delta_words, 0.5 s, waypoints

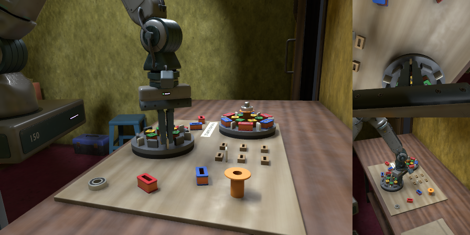R -31 187 551, -1 100 1, -98 -1 -21, 4. Camera 1042, -1 25 97, 100 5 0

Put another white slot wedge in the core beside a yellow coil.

R right 1 down 8 near 1 tipaway 0 close 4
